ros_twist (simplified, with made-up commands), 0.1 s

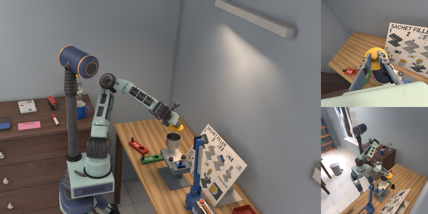R 499 92 1109, 57 49 -66, 65 -76 0, 23. Base. Camera -209 -1370 2099, 33 81 -48, 94 -33 9

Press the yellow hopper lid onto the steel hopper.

twist: {linear: {x: -0.068, y: -0.124, z: -0.042}, angular: {x: -0.02, y: 0.02, z: 0.31}}
gripper: {position: 0.012}
cmd_vel: {linear: {x: 0.000, y: 0.000}, angular: {z: 0.00}}
